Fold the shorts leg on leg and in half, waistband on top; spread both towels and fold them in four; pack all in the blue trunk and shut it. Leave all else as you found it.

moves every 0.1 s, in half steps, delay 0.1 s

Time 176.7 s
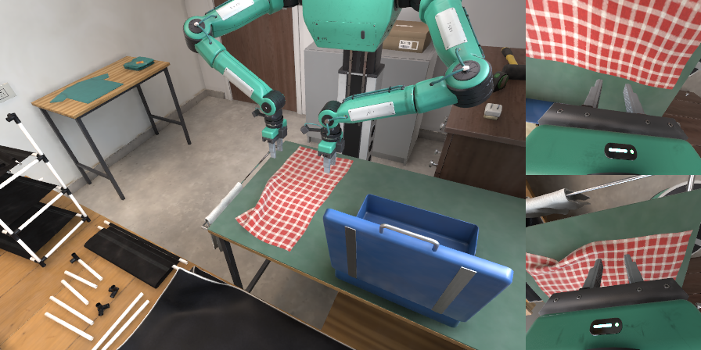C540 R491689505498600497552504585041e431585555 L537689477498600497552503585041e619601445

R501498501e493516504 Le502520493
Re493516504 Le502520493
R501498501e494518505 Le502522493
Re494518505 L500498500e502522493
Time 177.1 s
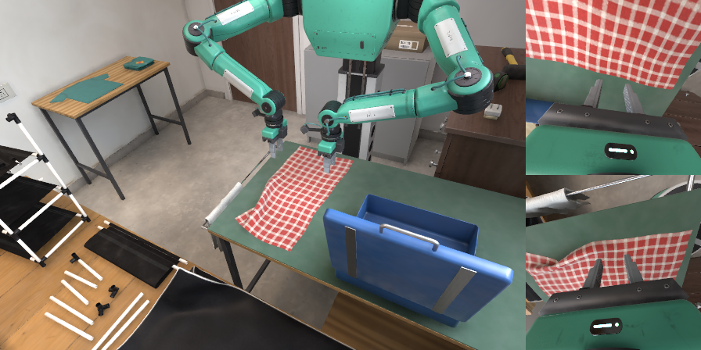C540 R491690505498600497552504585041e429588556 L537690477498600497552503585041e620605443

Re494518505 Le500522494
Re494516505 Le500522494
Re496518504 Le500522494
Re495520507 Le500522494
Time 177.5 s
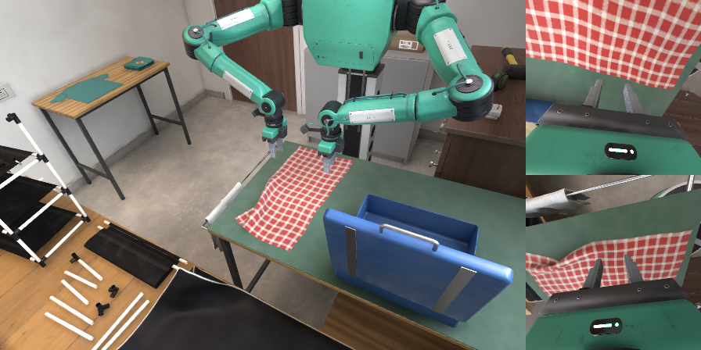C540 R491689505498600497552504585041e428592558 L537690477498600497552503585041e621610442

Re495520507 Le500522494
Re497518506 Le500524494
Re497520506 Le500524494
Re495520507 Le499522496
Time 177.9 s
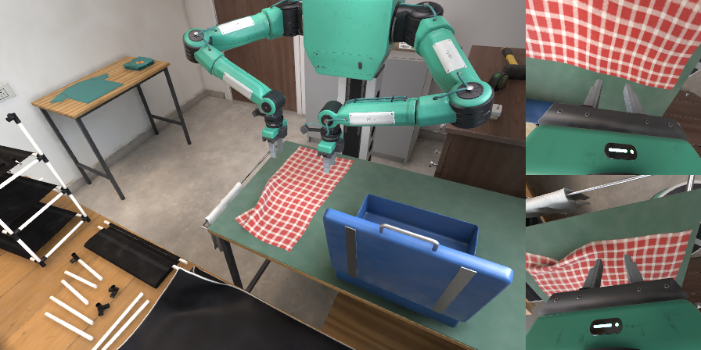C540 R491689505498600497552504585041e427596559 L537690477498600497552503585041e621615440

Re497520506 Le499522496
Re498520507 Le500524497
Re497520506 L500498503e500522497
Re498518504 Le499518499
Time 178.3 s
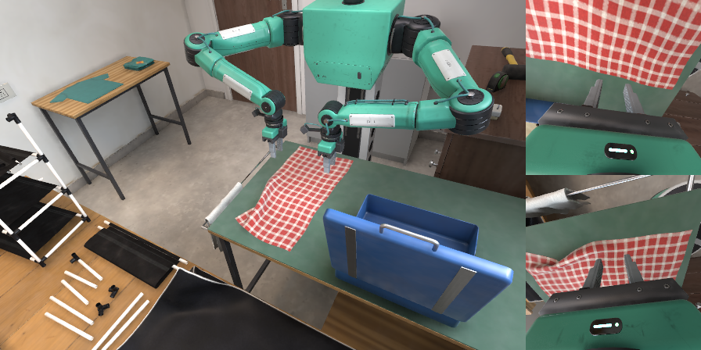C540 R491689505498600497552504585041e426600561 L537689477498600497552503585041e622619439

Re500514503 L500500500e499514499
R501500501e500514503 Le499514499
Re500514503 Le499514499
Re500510503 Le499512499
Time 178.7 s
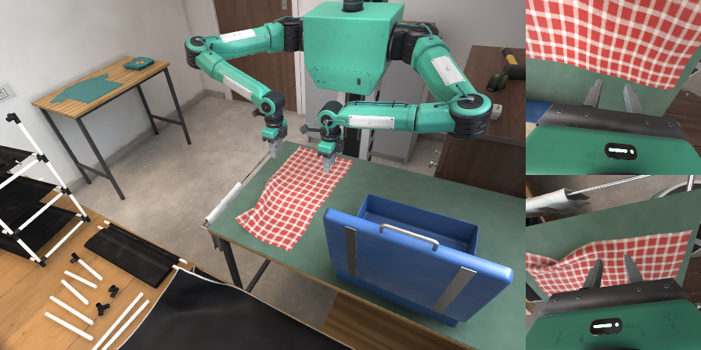C540 R491690505498600497552504585041e426603562 L537690477498600497552503585041e622622439

hold
Re500508500 Le499508499
R503500500
L501502501500498500500
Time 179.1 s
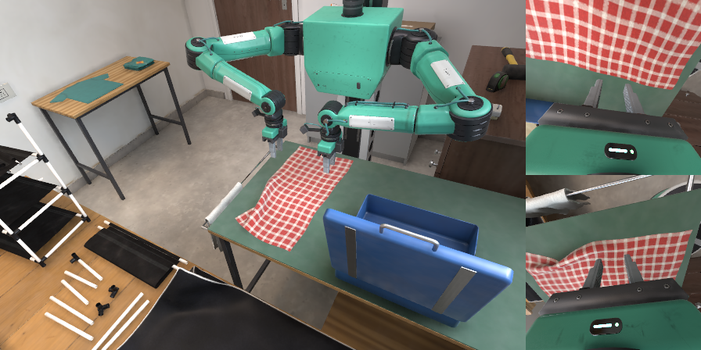C540 R491690505498600497552504585041e425604563 L537690477498600497552503585041e622624439

hold
hold
hold
R495500491 L495498491
R488498481500502500500 L485498478
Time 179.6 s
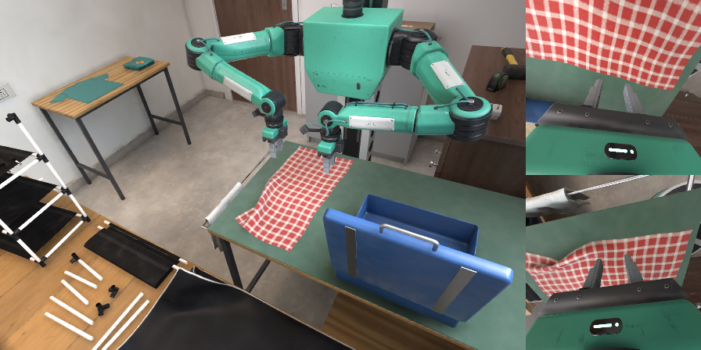C540 R491690505498600497552504585041e426604563 L537690477498600497551503586041e622624439

R480498466501504499500 L476498465
R472500455501504499500 L468500453
R466500445500506500500 L463500442501502499500
R462500440500506500500 L459502434
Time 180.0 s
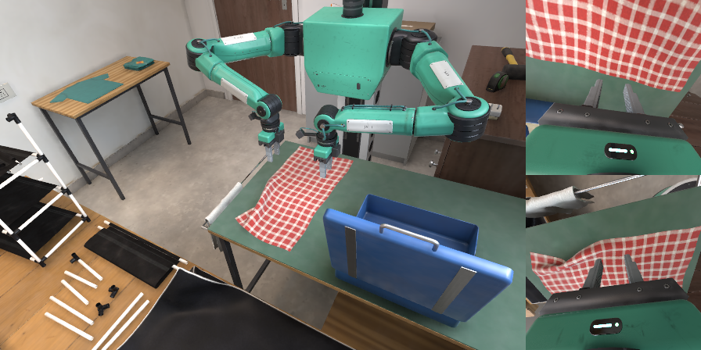C540 R487690498498600498554503584041e426605561 L532690469498600497551503586041e620624439

R462502437500506497500 L457502431500500500500
R461502436499508499500 L454502431
R459500437500508500500e516506470 L454502431500500500500
R461500439500506500500e517506468 L456502434
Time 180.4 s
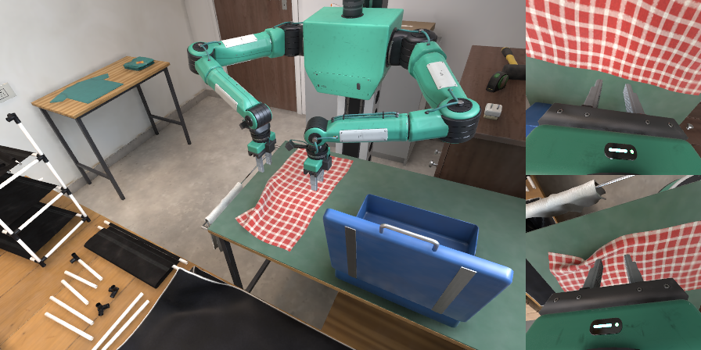C540 R478690484500600498558502581041e428607557 L522690455499600499552501585041e614625439

R461502439500506500500e519510467 L458502433500500500500e459498505
R462504440500508500500e522512464 L458504436e453502508
R463504442500508500500 L458504436500500500500e451502509
R463504442500506500500 L459506437
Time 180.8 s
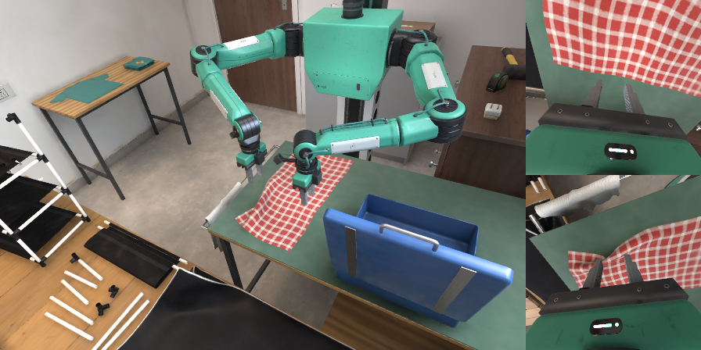C540 R470691470500600500562500578041e431608551 L513691440500600500552500585041e606625440

R462506443500508500500 L461510439
R462506443500512500500 L459518440
R464518446500514500500 L460530441
R464528449499518501500 L463540444
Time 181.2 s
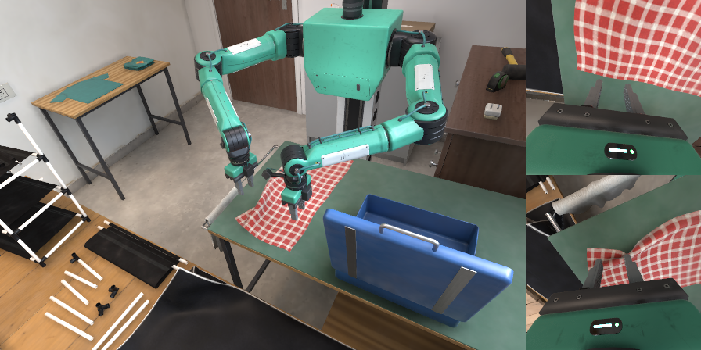C540 R461693458501600501567499574041e436612544 L503694427500600500552499585041e595627443

R470534457499518501500 L467544452
R475534466499514501500 L474538462
R481526474499510501500 L480530472
R487516482499508501500 L488520481
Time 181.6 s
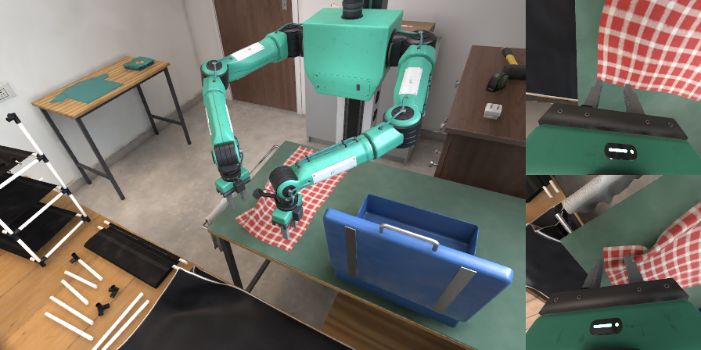C540 R454700448501600501576499565041e442618537 L496703416500600501552499585041e583632449

R495506491 L495510491
R500502500
hold
hold
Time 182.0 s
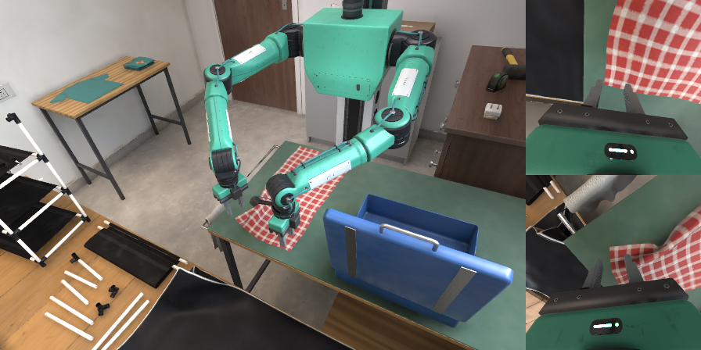C540 R452703445500600500578499563041e444620534 L494706413500600500552500585041e578634451

hold
hold
hold
R503496500
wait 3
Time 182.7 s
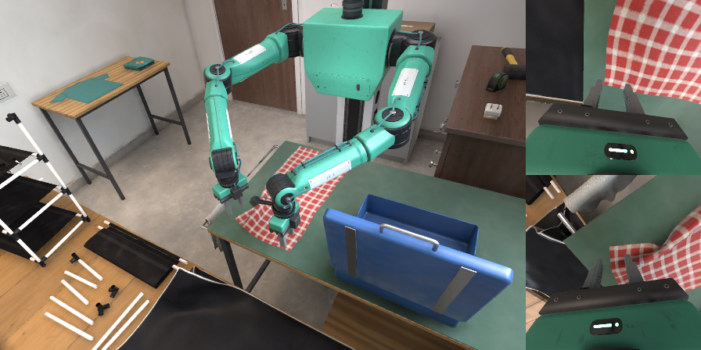C540 R453702445500600500578500563041e444620534 L494706413500600500552500585041e578634451

R501504501500502500500
R503510500500504500500
R504516499500506500500
R504520499500506500500
R504522499500506500500
